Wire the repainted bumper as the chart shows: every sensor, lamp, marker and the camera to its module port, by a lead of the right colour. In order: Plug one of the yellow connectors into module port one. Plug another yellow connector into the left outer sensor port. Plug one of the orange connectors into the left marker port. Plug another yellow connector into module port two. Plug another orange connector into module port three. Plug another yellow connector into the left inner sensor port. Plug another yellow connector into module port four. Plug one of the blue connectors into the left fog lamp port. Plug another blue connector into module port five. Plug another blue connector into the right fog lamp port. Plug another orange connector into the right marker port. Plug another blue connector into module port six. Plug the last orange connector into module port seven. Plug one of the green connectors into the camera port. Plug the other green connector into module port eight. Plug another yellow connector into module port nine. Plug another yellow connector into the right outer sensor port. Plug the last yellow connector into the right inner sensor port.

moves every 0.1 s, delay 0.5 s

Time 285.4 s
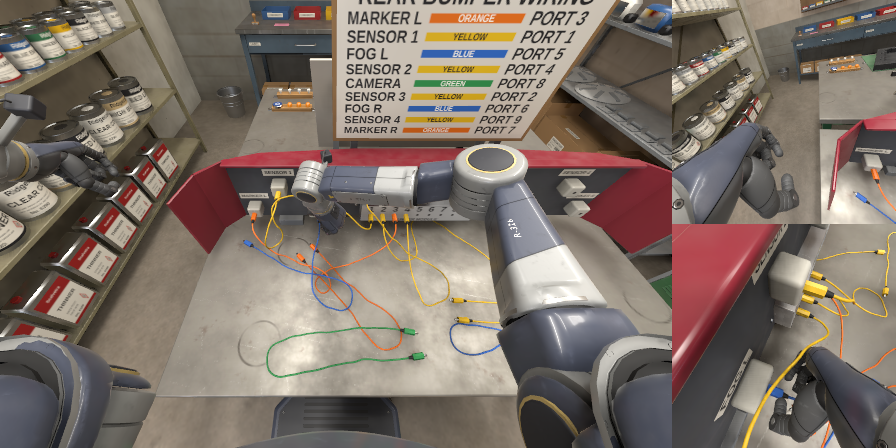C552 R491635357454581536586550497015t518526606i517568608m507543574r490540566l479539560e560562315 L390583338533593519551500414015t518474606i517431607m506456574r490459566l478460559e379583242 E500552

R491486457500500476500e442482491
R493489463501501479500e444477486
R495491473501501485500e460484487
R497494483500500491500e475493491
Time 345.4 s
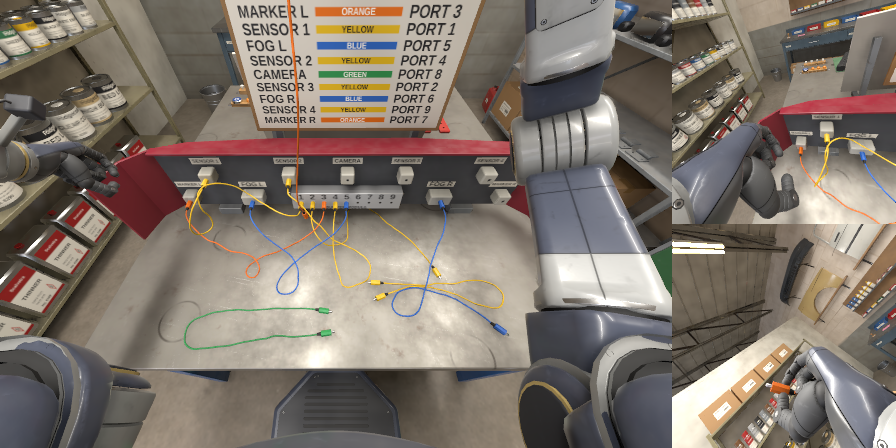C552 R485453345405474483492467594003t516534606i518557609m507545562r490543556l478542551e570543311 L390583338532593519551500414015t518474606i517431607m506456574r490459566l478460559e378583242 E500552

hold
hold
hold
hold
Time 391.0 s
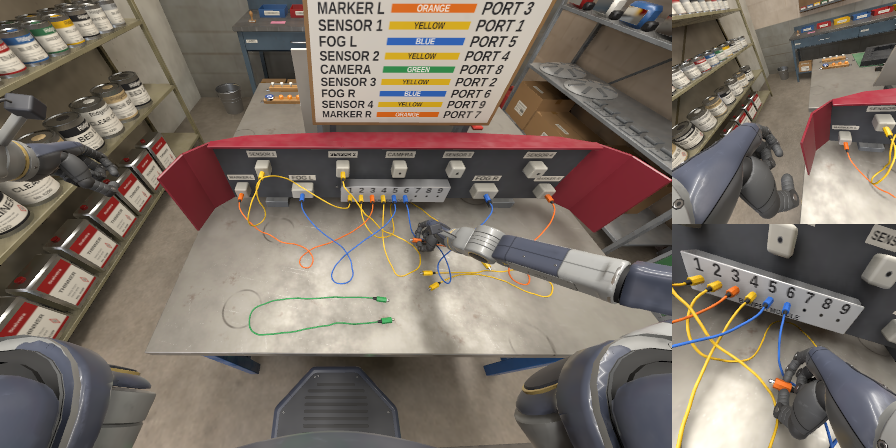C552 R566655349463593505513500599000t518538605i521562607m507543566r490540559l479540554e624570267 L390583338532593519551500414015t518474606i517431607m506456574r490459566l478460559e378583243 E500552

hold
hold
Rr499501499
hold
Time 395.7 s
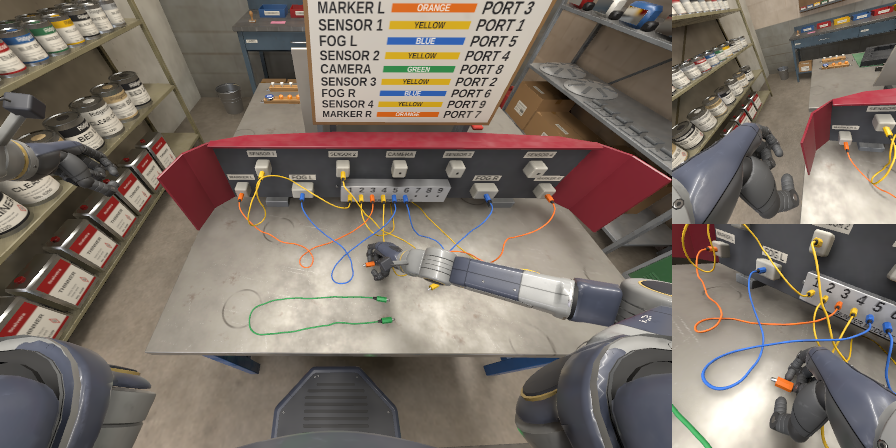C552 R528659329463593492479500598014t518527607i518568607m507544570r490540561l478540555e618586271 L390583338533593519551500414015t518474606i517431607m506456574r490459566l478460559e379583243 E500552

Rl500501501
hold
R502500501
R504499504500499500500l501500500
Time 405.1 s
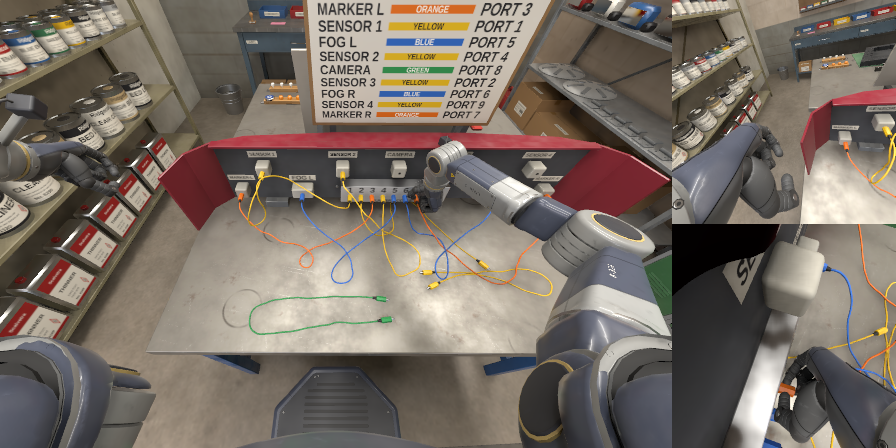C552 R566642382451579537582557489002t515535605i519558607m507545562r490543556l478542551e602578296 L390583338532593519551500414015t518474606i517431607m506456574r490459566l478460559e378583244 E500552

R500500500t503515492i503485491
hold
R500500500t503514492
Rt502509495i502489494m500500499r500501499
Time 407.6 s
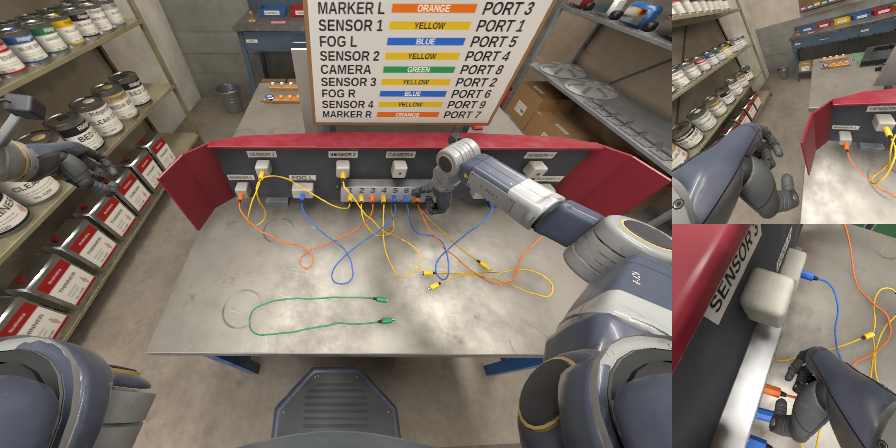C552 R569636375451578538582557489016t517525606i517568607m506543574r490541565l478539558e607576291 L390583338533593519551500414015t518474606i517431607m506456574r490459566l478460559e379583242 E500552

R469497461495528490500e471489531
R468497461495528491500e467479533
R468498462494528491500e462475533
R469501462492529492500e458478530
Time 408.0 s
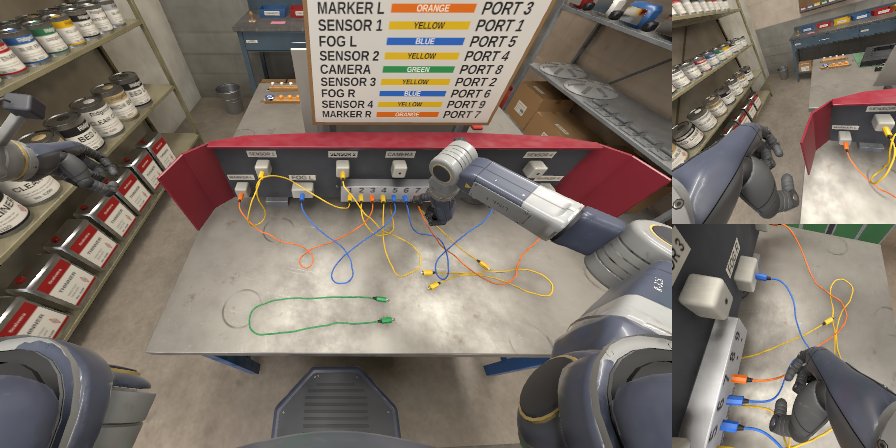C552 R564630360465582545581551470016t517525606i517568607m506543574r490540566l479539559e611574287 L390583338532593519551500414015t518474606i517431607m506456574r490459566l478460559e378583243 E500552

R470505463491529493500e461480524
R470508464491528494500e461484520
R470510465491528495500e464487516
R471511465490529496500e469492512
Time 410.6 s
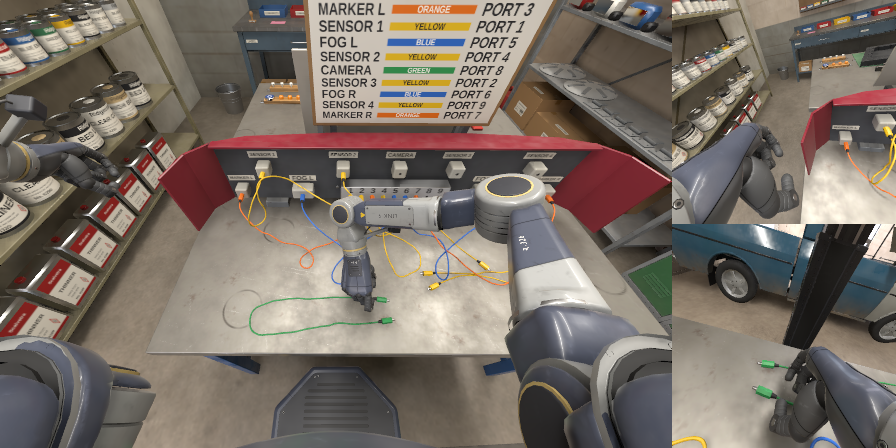C552 R527652305537593493483500401016t517525606i517568607m506543574r490540566l479539559e574574311 L390583338533593519551500414015t518474606i517431607m506456574r490459566l478460559e379583243 E500552

Rt500500501
Ri500500501
hold
Rt500503501i500496501
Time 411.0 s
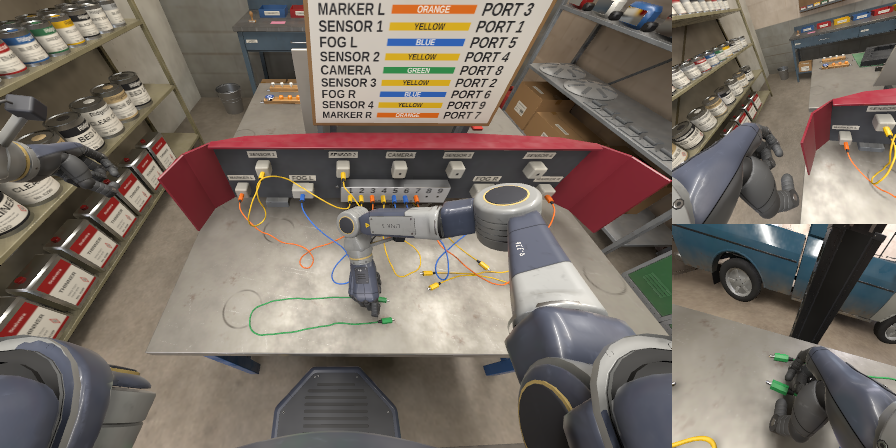C552 R531659305537593494485500401016t517525606i517568607m506543574r490540566l479539559e574577310 L390583338533593519551500414015t518474606i517431607m506456574r490459566l478460559e379583243 E500552

Rt500505501
Ri500495500
Ri501495500
Ri501495500
Rt500502500i501495500
Rt499503500i500495500
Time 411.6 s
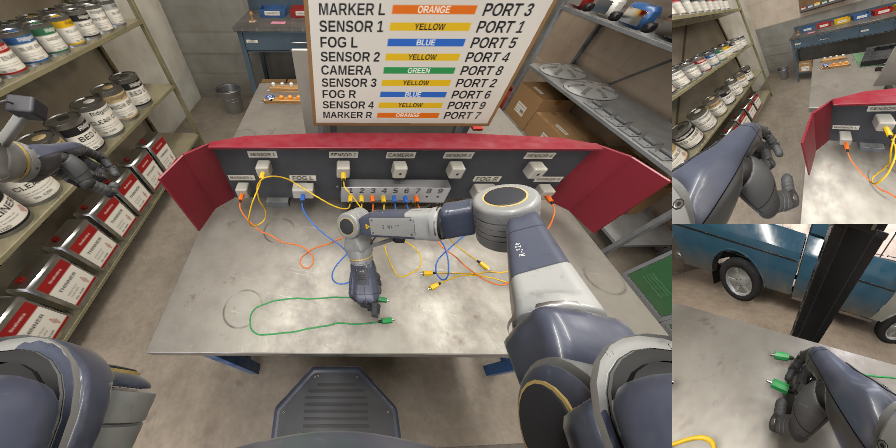C552 R532660305537593494485500401014t517526606i517567608m506543574r490540566l479539559e575578310 L390584338533593519551500414015t518474606i517431607m506456574r490459566l478460559e379583243 E500552

Rt499504500i500498500
Rt500506498i501494497m500500499r500500499l500500499
Rt501513493i502488492m500500497r500500497l500500497
Rt502518489i504482488
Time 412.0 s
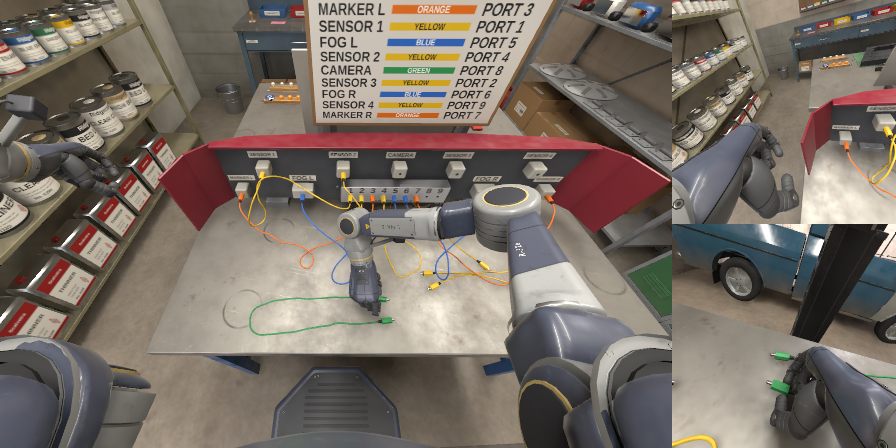C552 R532660305537593494485500401007t518530606i518561608m506543574r490540566l479539559e575578310 L390583338533593519551500414015t518474606i517431607m506456574r490459566l478460559e379583243 E500552

R501499499t502517490i504483489m500500497r500500497l501500497
R501494499t502518491i504482490m500500497r500500497
R501483499t501516492i503483491m500500497r500500497l501501498
R501473499t501512494i503487493m500500497r500500497l500500498
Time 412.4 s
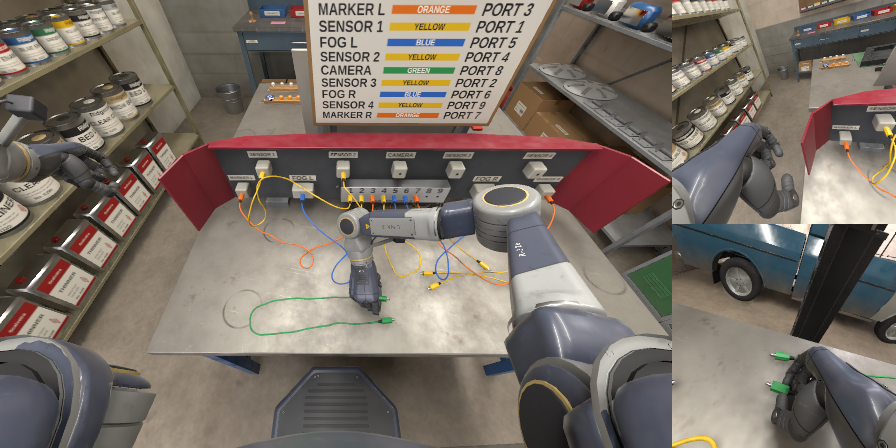C552 R532660305537593494485500401003t518533606i519558608m506543574r490540566l479539559e575578310 L390583338533593519551500414015t518474606i517431607m506456574r490459566l478460559e379583243 E500552

R500465499t500508496i501491495m500500497l500500498
R500462499t501507496i502491495m500500497r500501497l500500498
R501469499m500500497l500501498
R501479499t501509495i503488493
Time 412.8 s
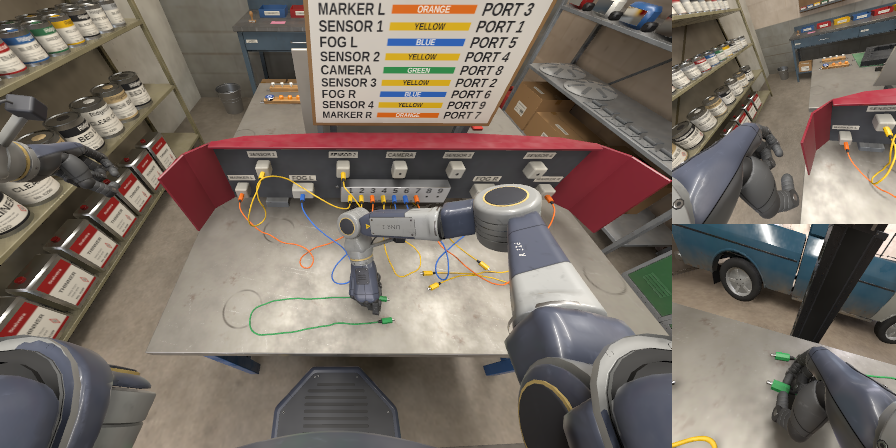C552 R532660305537593494485500401001t518534605i519557607m507543570r490540562l479539555e575577310 L390583338533593519551500414015t518474606i517431607m506456574r490459566l478460559e379583243 E500552

R501490499t500509496i502489494m500501498r500501498l500501499
Rt500507497i499490495l500501499
R501500499m500501499r499501499
Rr499502499
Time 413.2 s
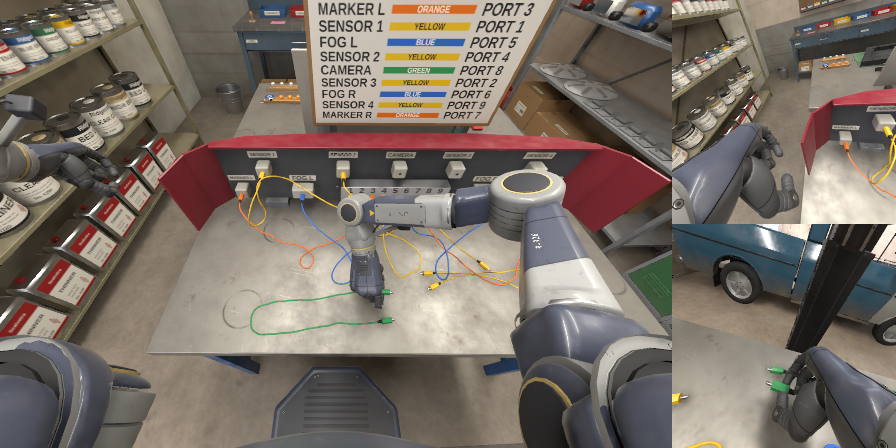C552 R531648305537593494485500401002t518534606i518558608m507543566r490540559l479540553e578569311 L390583338533593519551500414015t518474606i517431607m506456574r490459566l478460559e379583243 E500552

hold
hold
hold
R502498502501496500500
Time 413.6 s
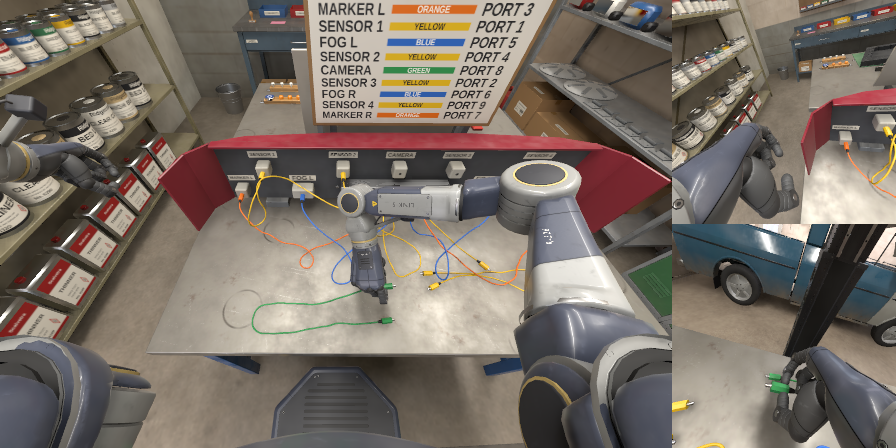C552 R532640305537593494485500401002t517534606i520558608m507544563r490542556l478541551e579566311 L390583338533593519551500414015t518474606i517431607m506456574r490459566l478460559e379583243 E500552

R504495506503491500500
R506491513505485500500
R508487519507479501500
R509485522508474501500e491474503
R511484524508472502500e493466501
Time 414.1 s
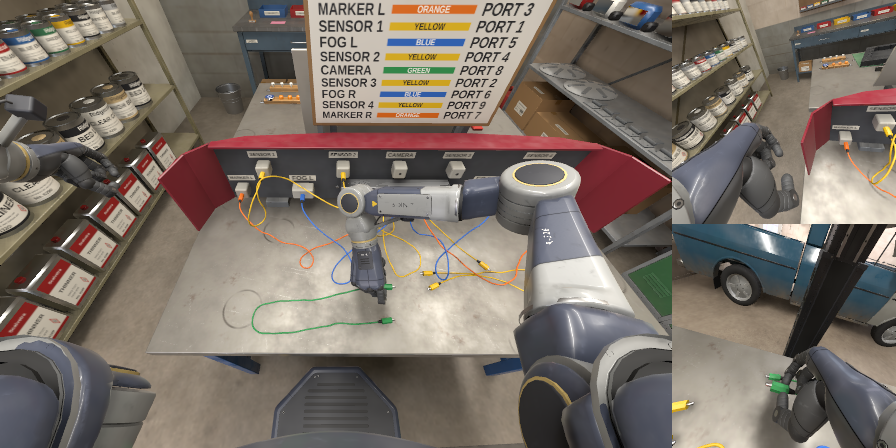C552 R532640305537593494485500401003t517534606i519558608m507545563r490543555l478542551e579566311 L390583338533593519551500414015t518474606i517431607m506456574r490459566l478460559e379583243 E500552

R512484525508471502500t502508496
R512483526508471503500
R513484526508472504500
R513484526508472505500
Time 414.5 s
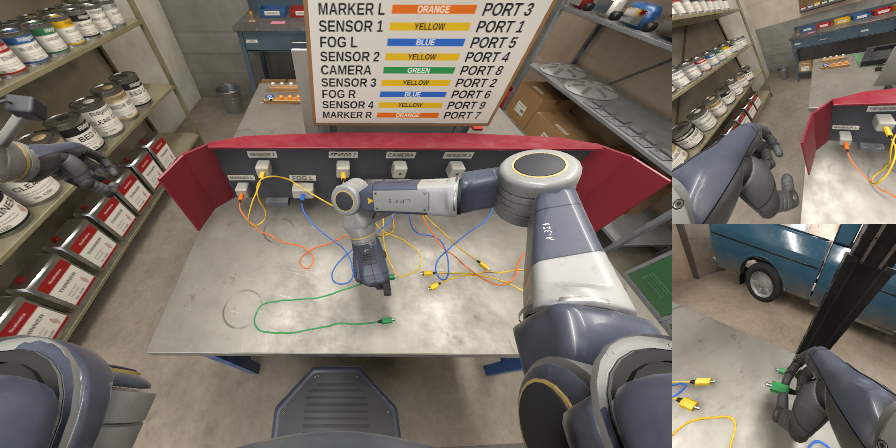C552 R533638309537593505502505400003t517534606i519558608m507545563r490543555l478542551e577561312 L390583338533593519551500414015t518474606i517431607m506456574r490459566l478460559e379583243 E500552

R513484527507471506500
R513483528505471507500
R514482529504472508500e536491480
R515482531503473509500
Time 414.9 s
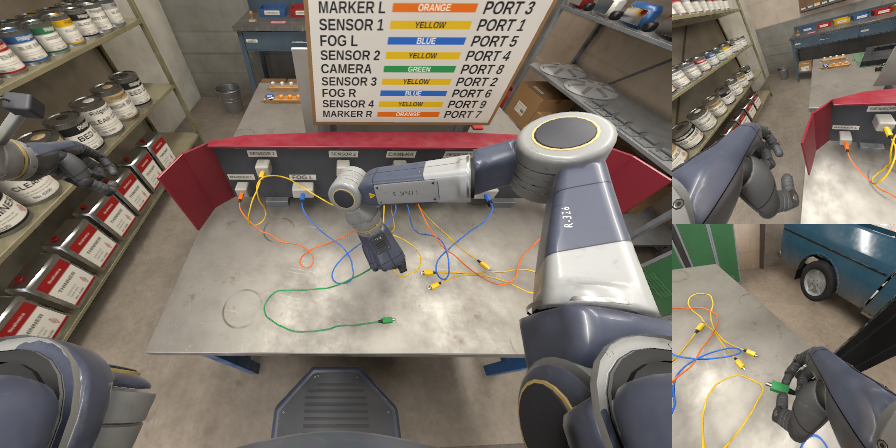C552 R538629323524591533547519414003t518534606i519558608m507545563r490543555l478542551e576548311 L390583338533593519551500414015t518474606i517431607m506456574r490459566l478460559e379583243 E500552

R515484533501474510500t501509496i501490494
R514485534501475510500t501508496e531506479
R511491531501480508500t501509495e521512487
R508498528501487505500t502511494i503488493e509512496
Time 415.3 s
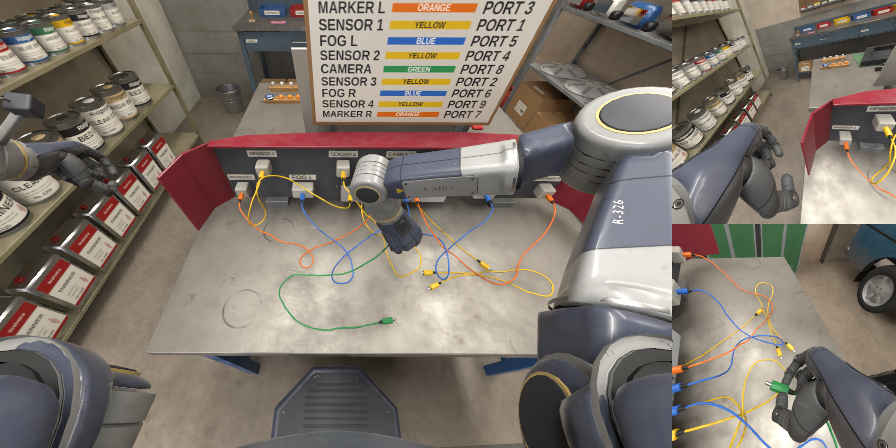C552 R542622336497588547576532444003t518534606i519558608m507545563r490543555l478542551e586539306 L390583338533593519551500414015t518474606i517431607m506456574r490459566l478460559e379583243 E500552

R504505525500493502500t502513493i503486492e500513504
R501508520t501509496i499489494e495512508
R500507514e494507507
R501505508t501508496i501491495e495503505
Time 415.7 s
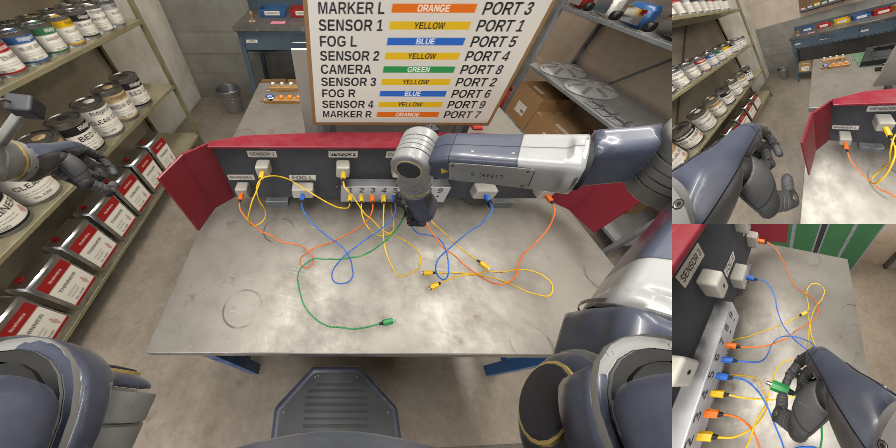C552 R546615351467585542586545477003t518534606i518558608m507545563r490543555l478542551e601539296 L390583338533593519551500414015t518474606i517431607m506456574r490459566l478460559e379583243 E500552

hold
hold
hold
hold
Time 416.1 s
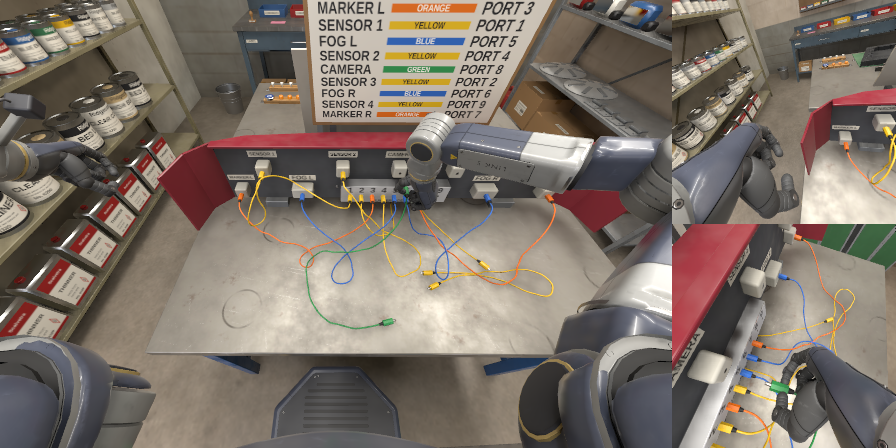C552 R548616362458583537586549488002t519534606i519557608m507545563r490543555l478542551e602544296 L390583338533593519551500414015t518474606i517431607m506456574r490459566l478460559e379583243 E500552

hold
hold
hold
hold
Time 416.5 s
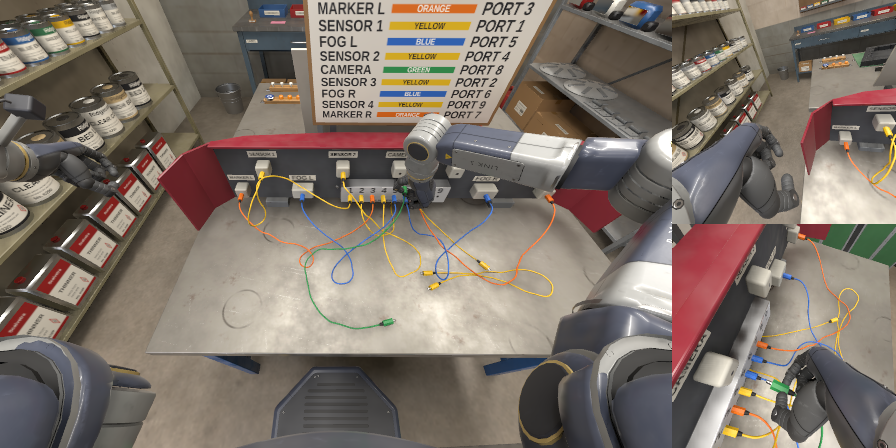C552 R548618364458583537586549488003t519534606i518558608m507545563r490543555l478542551e601545298 L390583338533593519551500414015t518474606i517431607m506456574r490459566l478460559e379583243 E500552

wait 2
R501500507501497501500
R501499515502493501500
R501499519502492501500
R502500520501493500500
R501500517501495500500
R500499512
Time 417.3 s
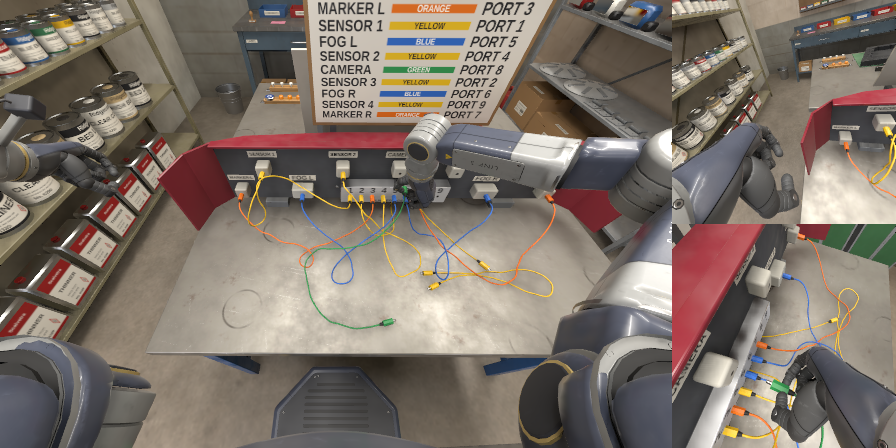C552 R548618364458583537586549488003t519534606i518558608m507545563r490543555l478542551e601545298 L390583338533593519551500414015t518474606i517431607m506456574r490459566l478460559e379583243 E500552

R501499508
R501499507
R500499506
R500499506
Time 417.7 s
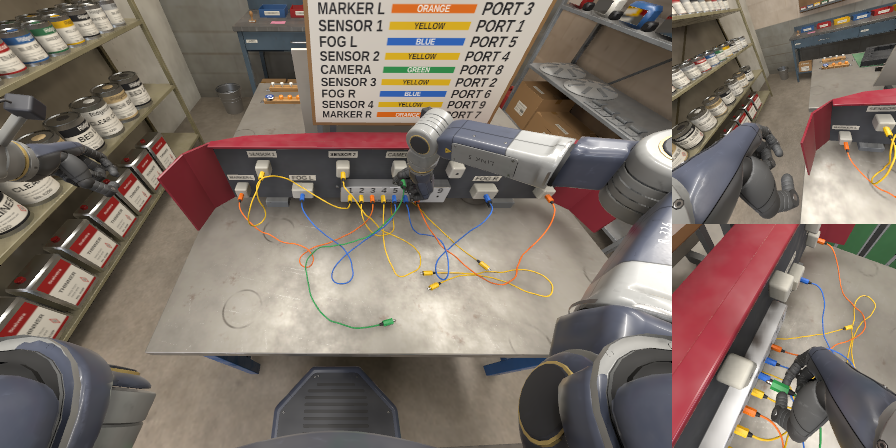C552 R548618372454582534587550498003t519534606i518558608m507545563r490543555l478542551e600547299 L390583338532593519551500414015t518474606i517431607m506456574r490459566l478460559e379583243 E500552

R500499508t500510496i502488493
R499499510t501512494i503487491
R498499510t502514493i503485490
R499498509t504515492i504484490
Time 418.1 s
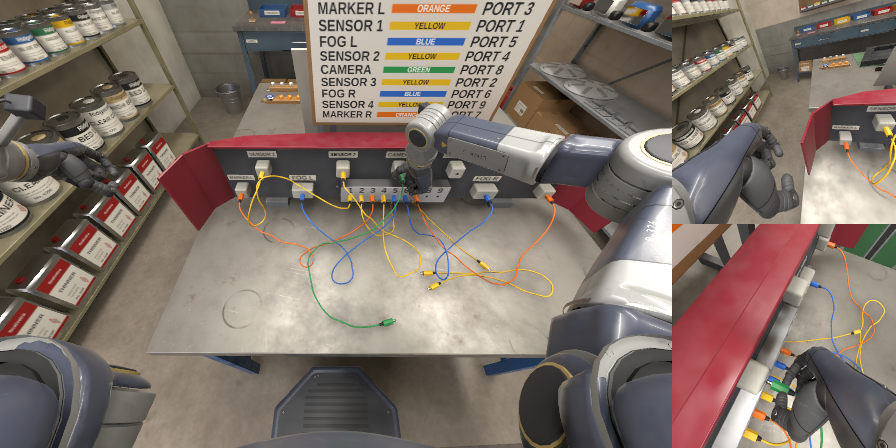C552 R548618377453582534587550500003t519534606i518558608m507545563r490543555l478542551e598548301 L390583338533593519551500414015t518474606i517431607m506456574r490459566l478460559e379583243 E500552

R499498509t504517491i504482488
R498499507t504518490i504481487
R499498506i504481488
R499497506t505517491
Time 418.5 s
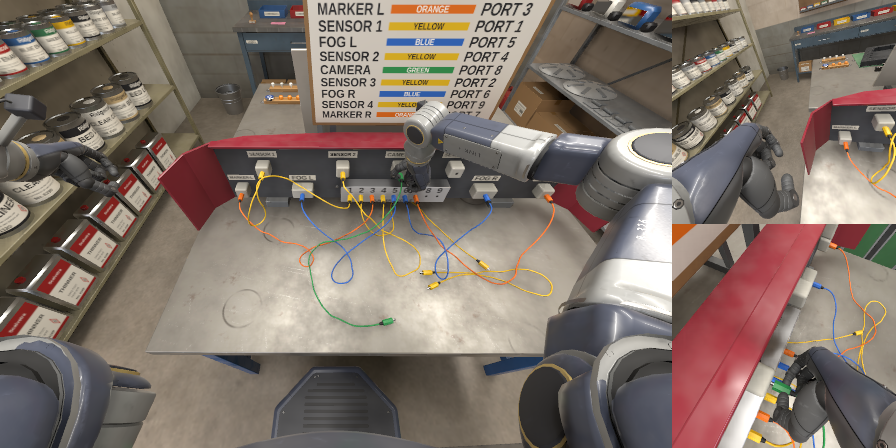C552 R548618379453582534587550500002t517534606i518558608m507545563r490543555l478542551e596549303 L390583338533593519551500414015t518474606i517431607m506456574r490459566l478460559e379583243 E500552

R500498503
R501498499
R501499497t504518490
R501499497
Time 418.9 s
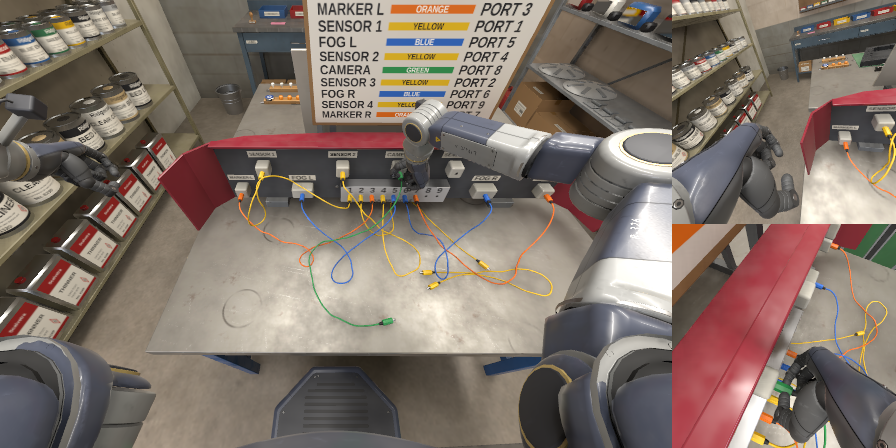C552 R548618381453582534587550499002t516535605i518558607m507545563r490543555l478542551e594549304 L390583338532593519551500414015t518474606i517431607m506456574r490459566l478460559e378583244 E500552

R501499499
R500499501t502516491i503483490
Rt502513493i503486492
Rt502515491i503484490
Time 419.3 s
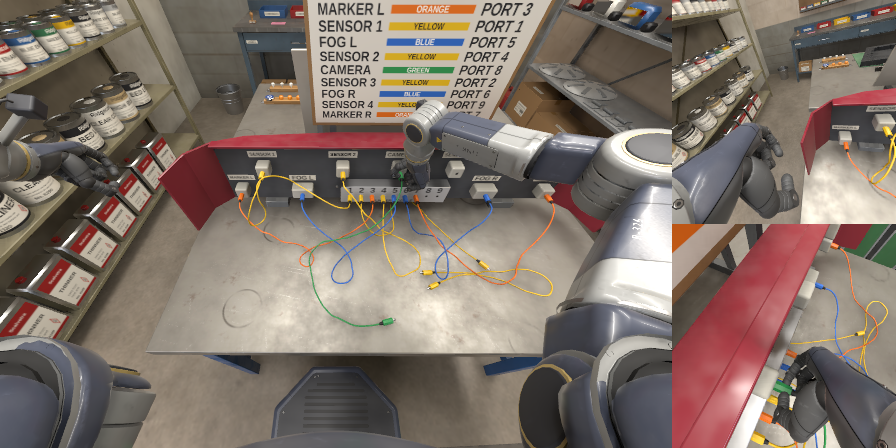C552 R548618380453582534587550500002t517535605i519558607m507545563r490543555l478542551e595549303 L390583338532593519551500414015t518474606i517431607m506456574r490459566l478460559e379583243 E500552

Rt503517490i504482488
Rt503518490i504481488
Rt502514493i503485491
R501499499t501505498i501495498
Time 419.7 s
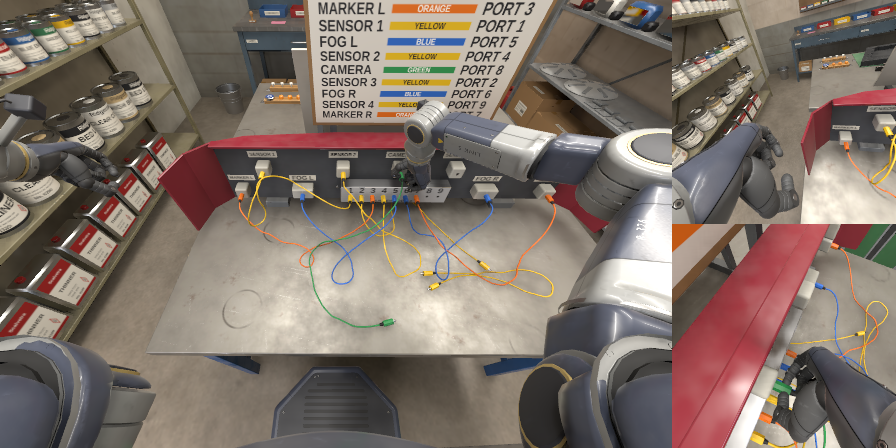C552 R548618380453582534587550500002t517535605i519558607m507545563r490543555l478542551e596549302 L390583338533593519551500414015t518474606i517431607m506456574r490459566l478460559e379583243 E500552

R501499498t500499500i500501500
Rt500498500i500502500
Rt500496501i500502499
Rt500496500i499503499
Rt500492501i499509499m500499505r500498504l500499504
Rt500495500i499507500m500498507l500499503
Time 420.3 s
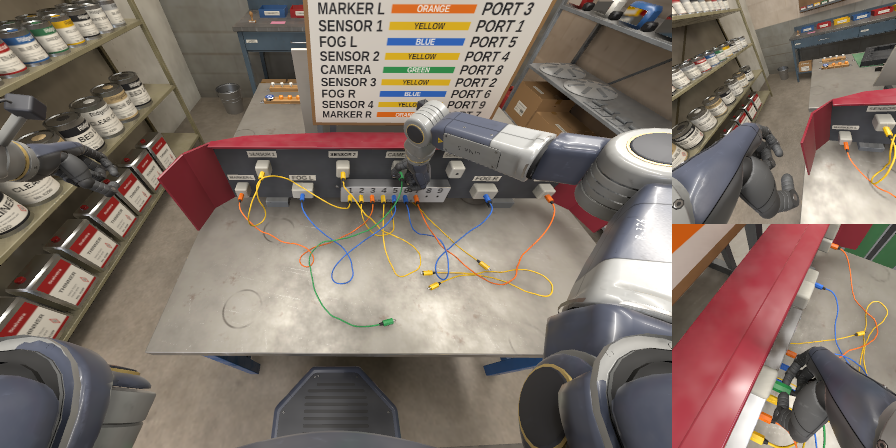C552 R548618380453582534587550500003t517534606i519559608m507545563r490543555l478542551e596549302 L390583338533593519551500414015t518474606i517431607m506456574r490459566l478460559e379583243 E500552

Rt500498500m500498507r500498507l501498506
R501498498m500500506r500500504l500499503
R503495498m500501504r500500504l500500503
R505491495m500501503l500500502
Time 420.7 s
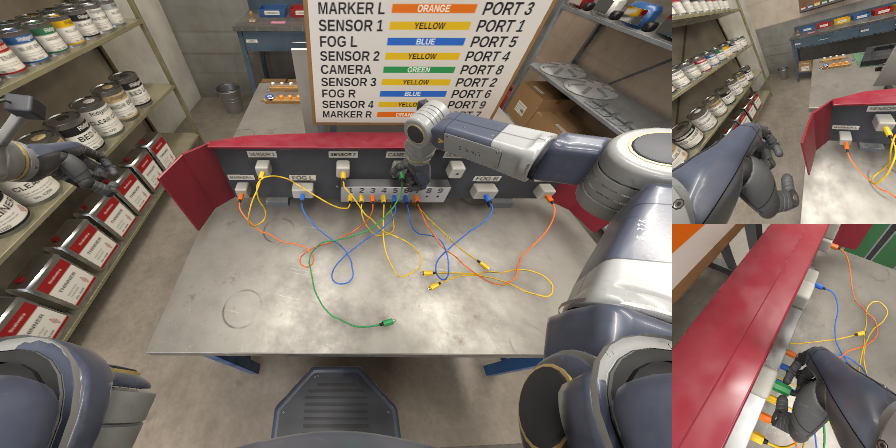C552 R548618380453582534587550500009t517529606i518562607m507545563r490543556l478542551e596549302 L390583338533593519551500414015t518474606i517431607m506456574r490459566l478460559e379583242 E500552

R507486490r500500502
R507482482500501500500r500500502l501500501
R505481473500502500500l501500501
R500487464499506498500r500499501
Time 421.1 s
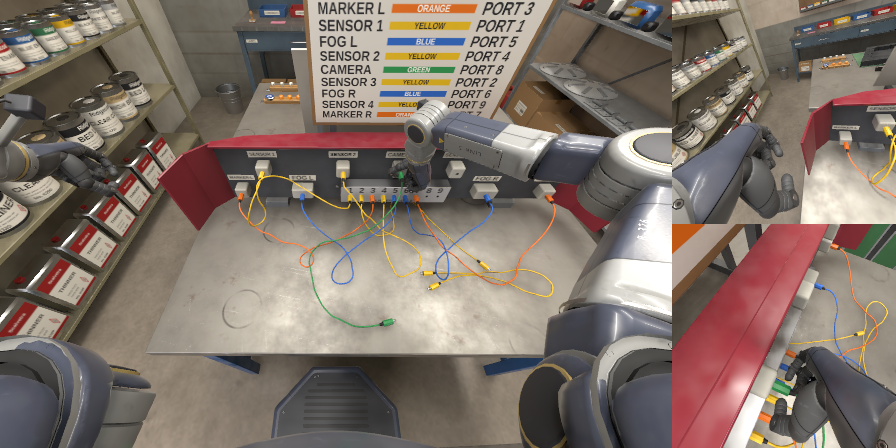C552 R548617379453582534587550500015t517526606i517568607m507543572r490541563l478540557e596548302 L390583338533593519551500414015t518474606i517431607m506456574r490459566l478460559e379583242 E500552

R494497457498511496500
R488506453498517494500
R484514450497521492500
R482518449497524491500
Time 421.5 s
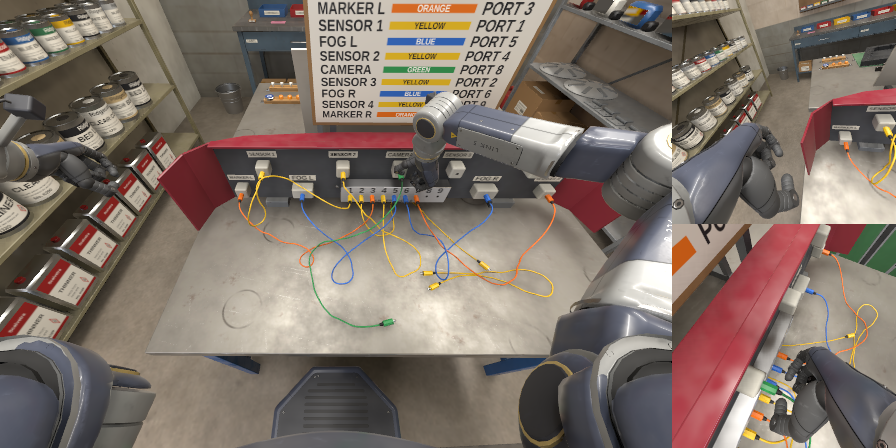C552 R551611374454582534587550499015t517526606i517568607m507543574r490541565l478540559e600545298 L390583338533593519551500414015t518474606i517431607m506456574r490459566l478460559e379583242 E500552

R482520449497525490500
R481520450496524491500
R481520451496524491500
R482520451495524492500
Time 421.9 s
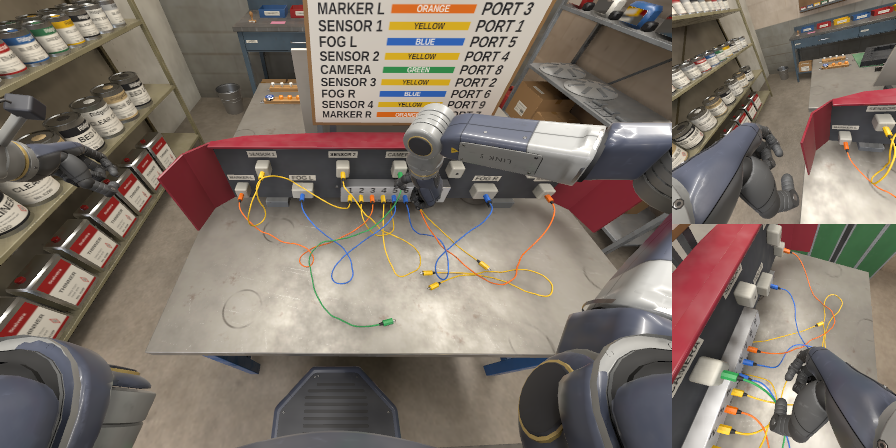C552 R548611356467585541588544481015t517526606i517568607m507543574r490540566l479539559e601538296 L390583338533593519551500414015t518474606i517431607m506456574r490459566l478460559e379583243 E500552

R483519451494524493500e468515516
R483519452492524494500e468512513
R482520452492525494500e473516511
R482520452492525495500
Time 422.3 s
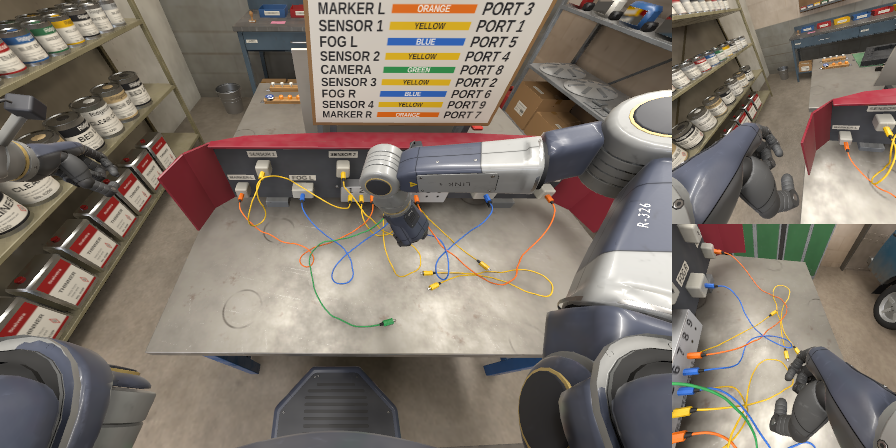C552 R541619334494590544580530448015t517526606i517568607m507543574r490540566l479539559e590539304 L390583338533593519551500414015t518474606i517431607m506456574r490459566l478460559e379583243 E500552

R483520453492524495500
R486521458492521496500
R489523465494517497500
R492523476496512498500
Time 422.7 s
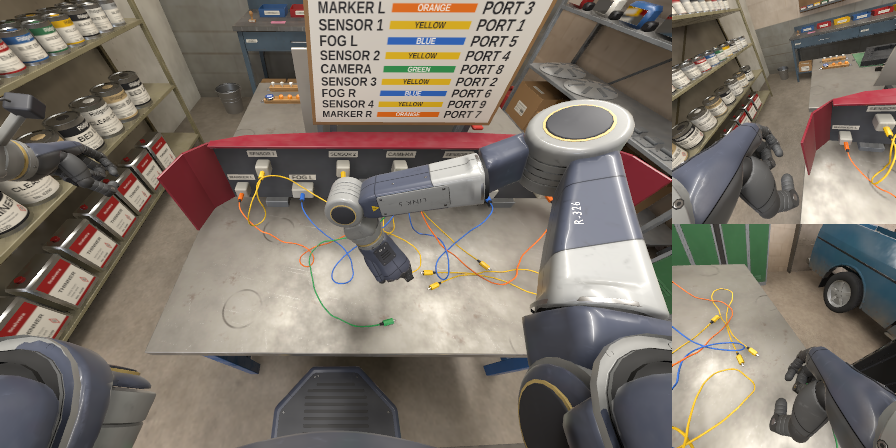C552 R534628313519593533559516421015t517526606i517568607m507543574r490540566l479539559e576545311 L390583338532593519551500414015t518474606i517431607m506456574r490459566l478460559e379583243 E500552

R496522487497507499500
R499518494499503500500
R500512498
R501506499
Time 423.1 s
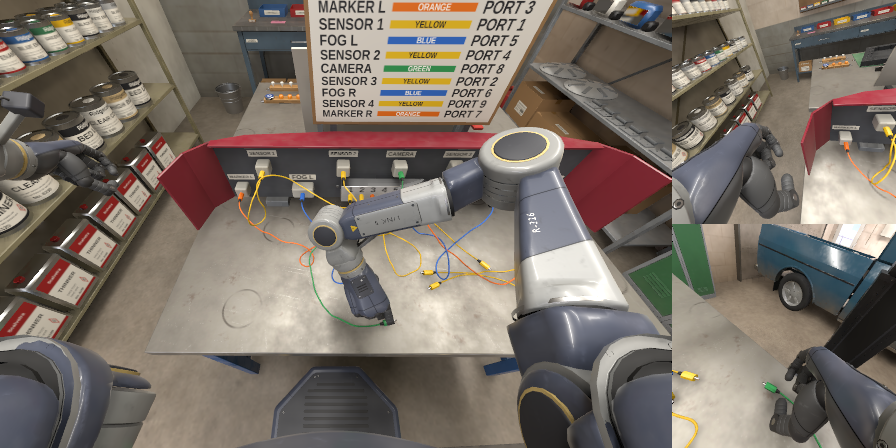C552 R528637293534593514530503405015t517526606i517568607m507543574r490540566l479539559e568555314 L390582338533593519551500414015t518474606i517431607m506456574r490459566l478460559e379583243 E500552

R501503499
hold
hold
hold
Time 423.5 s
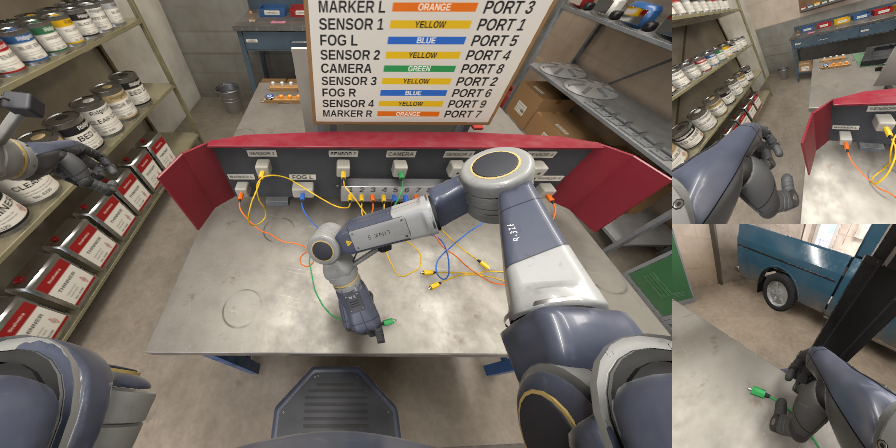C552 R526645288537593507521500402015t517526606i517568607m507543574r490540566l479539559e565563314 L390583338533593519551500414015t518474606i517431607m506456574r490459566l478460559e379583243 E500552

R506504500500499500500
R511510501
R516516501500498500500
R518520501500497500500
R515521500
